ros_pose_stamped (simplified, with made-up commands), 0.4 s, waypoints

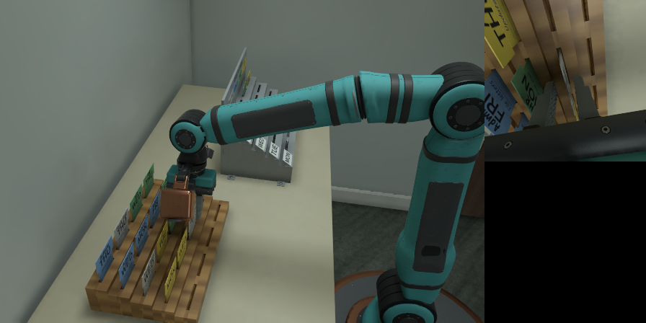R 644 -24 102, 1 13 -99, -100 6 0, 24. Base. Camera 473 739 812, 5 -82 -58, -99 -9 4
pose: {position: {x: 0.6438, y: -0.0241, z: 0.1020}, orientation: {x: -0.684, y: 0.727, z: 0.043, w: 0.046}}
gripper: {position: 0.0245}
base: {forward: 0.0000, left: 0.0000, turn_left: 0.000}

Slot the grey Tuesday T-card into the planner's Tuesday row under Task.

pose: {position: {x: 0.6438, y: -0.0238, z: 0.1011}, orientation: {x: -0.684, y: 0.727, z: 0.043, w: 0.046}}
gripper: {position: 0.0145}
base: {forward: 0.0000, left: 0.0002, turn_left: 0.000}
